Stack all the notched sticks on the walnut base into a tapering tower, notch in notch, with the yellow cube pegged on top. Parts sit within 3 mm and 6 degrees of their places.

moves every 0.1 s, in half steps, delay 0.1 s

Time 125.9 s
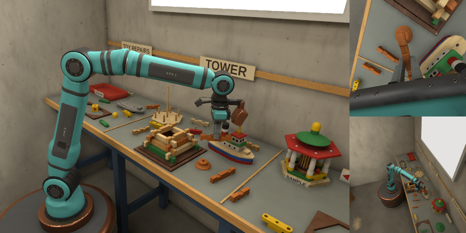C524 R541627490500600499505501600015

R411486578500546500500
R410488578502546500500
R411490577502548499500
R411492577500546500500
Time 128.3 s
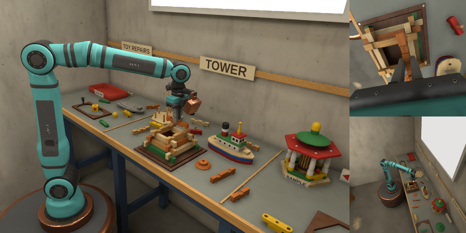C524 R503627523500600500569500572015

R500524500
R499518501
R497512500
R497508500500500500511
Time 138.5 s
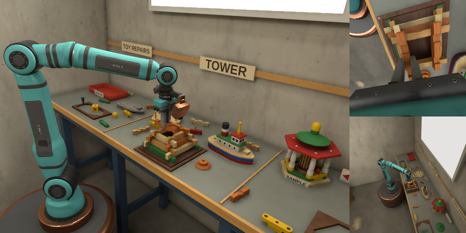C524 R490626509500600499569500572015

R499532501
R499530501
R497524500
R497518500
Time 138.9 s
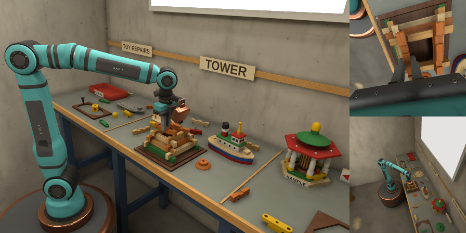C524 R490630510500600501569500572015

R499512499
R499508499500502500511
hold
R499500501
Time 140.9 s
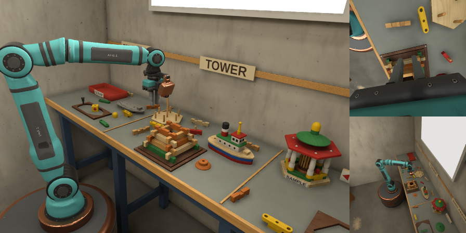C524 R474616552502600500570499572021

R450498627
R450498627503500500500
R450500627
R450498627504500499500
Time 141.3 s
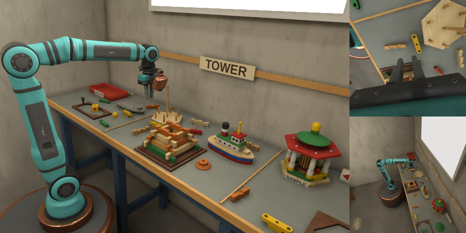C524 R465616574502600501570498572021

R449498625
R449500625
R450502627
R452502625503500500500
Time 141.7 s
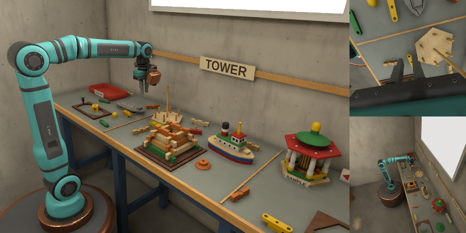C524 R458616594503600502570497572021

R452502625
R452500625
R450500627503500500500
R452502625
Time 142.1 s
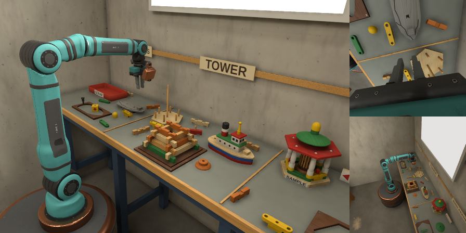C524 R448616619503600502570496572021

R452502625
R452502625503502500500
R452502625
R451500624
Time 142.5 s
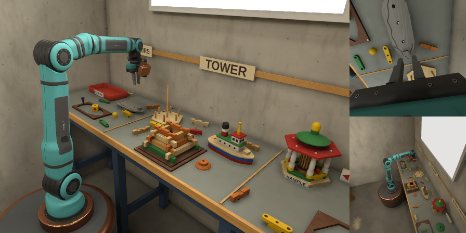C524 R440617642503600503570496571021

R453500623501500499500
R451502624
R451502624
R450502623503500500500
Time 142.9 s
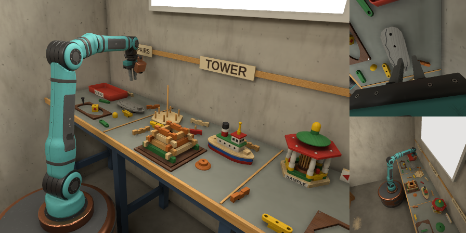C524 R432617661504600503570495571021

R451500621
R451500621504500499500
R452500621
R452502621
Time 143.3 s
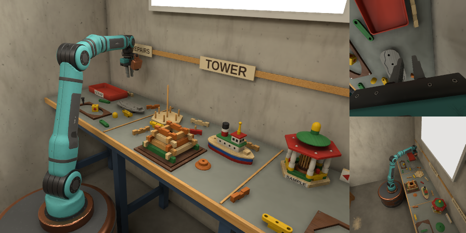C524 R423618686505600504570494571021

R454502613
R459506600
R470514575
R481530549503500500500
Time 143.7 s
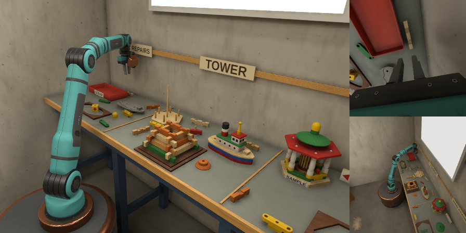C524 R416618705505600504570493571021

R493558527
R500582514
R503596506
R504594504
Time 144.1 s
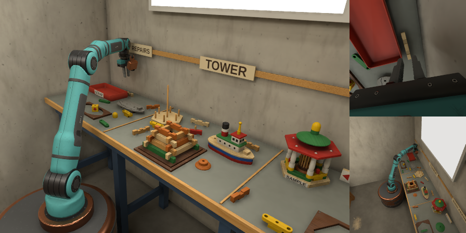C524 R413628715505600505570493571021

R503574500
R503548500
R500522497
hold
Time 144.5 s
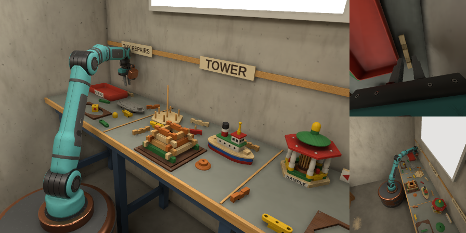C524 R413643716505600505570493571021

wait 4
R500496497
hold
hold
R500514492
R500532486497498500500
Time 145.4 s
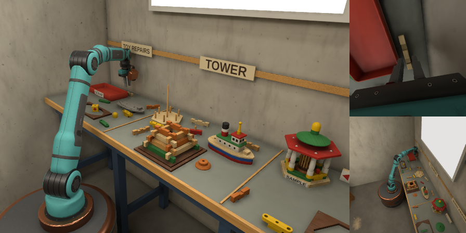C524 R413644715505600506570493571021

R500546486
R500546494
R501542499
R500534500
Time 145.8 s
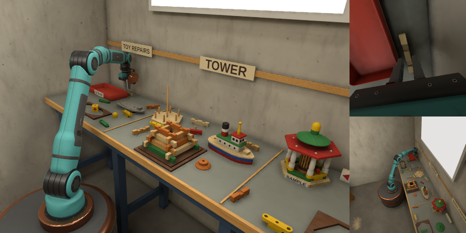C524 R414651714505600504570494571021

R501526499
R500518497
hold
hold
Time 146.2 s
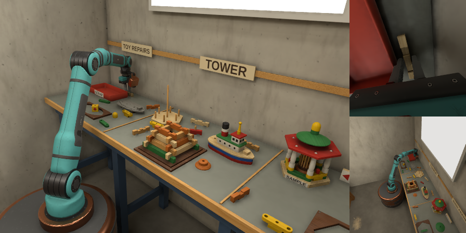C524 R414657714505600504570494571021

R499496499
R499496499501500499479
hold
hold
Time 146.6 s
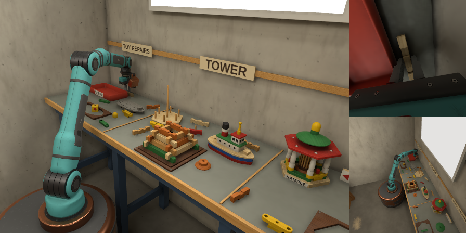C524 R414657714505600505570493571016

hold
R499490499
R497478497
R496456496
R496428493
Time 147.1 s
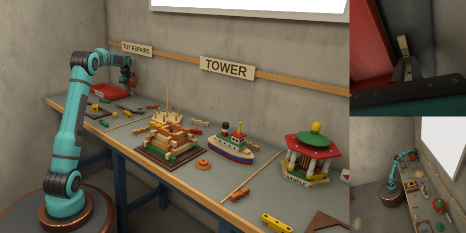C524 R414656714505600505570493571015

R496400493
R494378491
R493370493
R492374491
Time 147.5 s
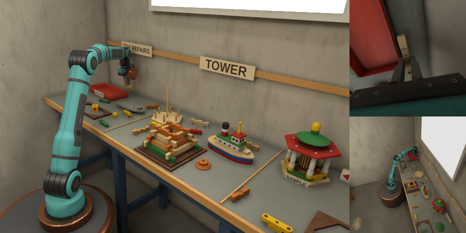C524 R413638713505600505570493571015

R496396487500498500500
R503424477499496501500
R513454456499490501500
R527476430499484501500
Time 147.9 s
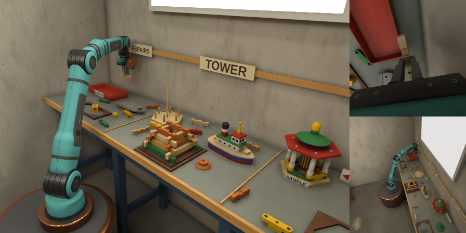C524 R413621711505600504569493572015

R536490404499478499500
R544494384499474498500
R548496375499472498500
R551496372497472500500
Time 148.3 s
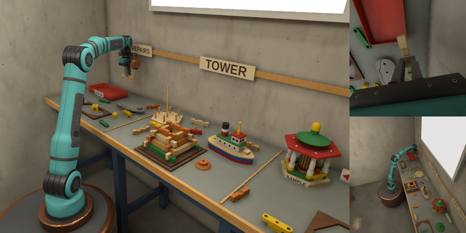C524 R418620697505600504560494580015

R551496373497470499500
R550496372497470499500
R551496373497470499500
R551494372497472499500
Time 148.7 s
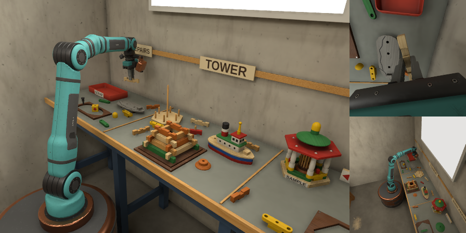C524 R429620672504600504542495591015

R551496373497470499500
R552496373497470499500
R552496371497470499500
R551496371496472499500
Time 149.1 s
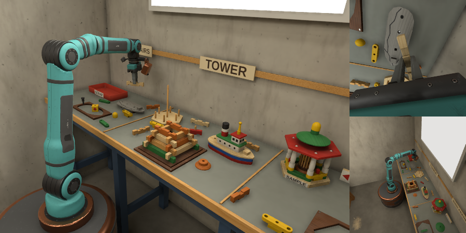C524 R438620650503600504525496597015

R550496371496472499500
R552496372498470498500
R551496374498470500500
R552494373498470500500
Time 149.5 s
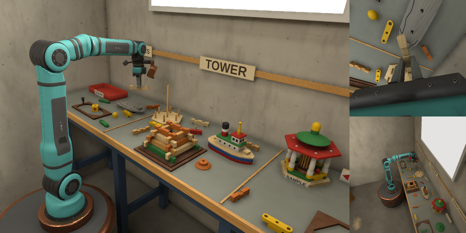C524 R447619627503600503507497600015

R551496374498470500500
R552496372498470500500
R550496372498470500500
R551496372496472500500
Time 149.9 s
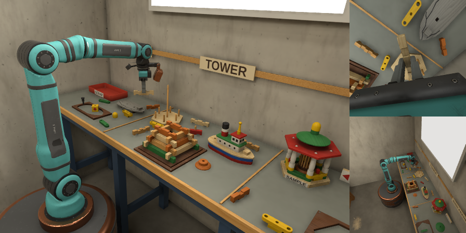C524 R457619605502600503488498599015

R551496372496472499500
R551496371498472500500
R552496373498470500500
R552496373498470499500
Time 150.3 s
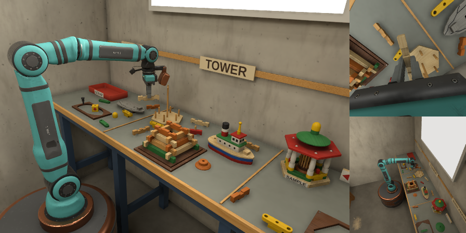C524 R466619582501600502471498596015

R553496374496470499500
R553496375498470499500
R551496374498470499500
R553496372498470499500
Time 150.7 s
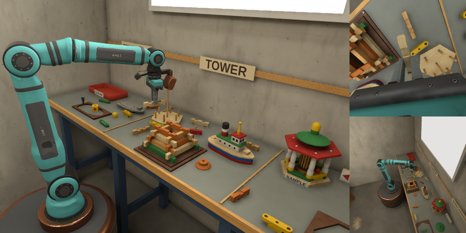C524 R475619560501600501453499588015

R551498373497472501500
R553498373497472501500
R551498380497472501500
R546500389497474500500
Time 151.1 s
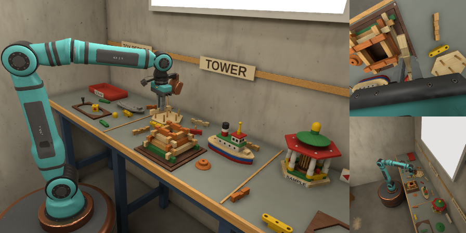C524 R483619540500600501440499580015

R535502410497480500500
R525506439497486500500
R516506466499492499500
hold
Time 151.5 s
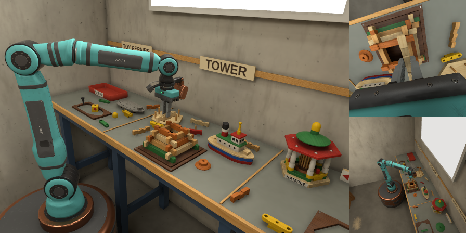C524 R491620523500600500429500571015

hold
hold
R497498500
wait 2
R499500501
hold
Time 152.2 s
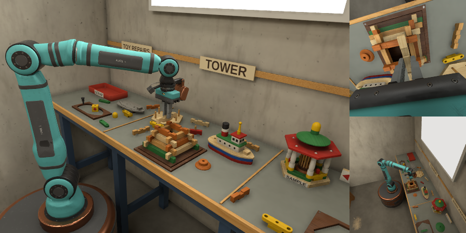C524 R491620522500600500428500570015

hold
R497498500
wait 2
R499512501503498503500
R497526503506498506500
R497536503504498507500
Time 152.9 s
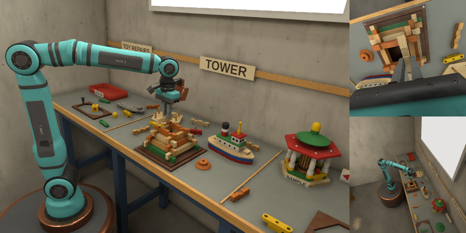C524 R491621522500600500428500570015

R497532500
R497524500501500501500
R497518500
R497512500
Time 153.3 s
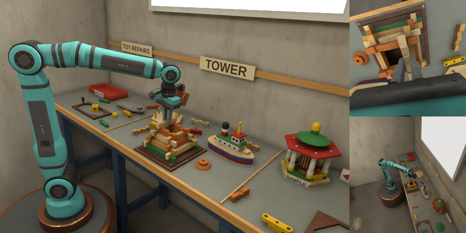C524 R491627522497600502428496569015

R497508500500500500511
hold
R499502501
hold
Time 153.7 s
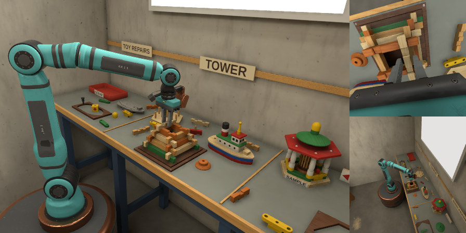C524 R491629522497600503428496569026

R500496500
R499486499
R500474500500502500500
R504458507500506500500
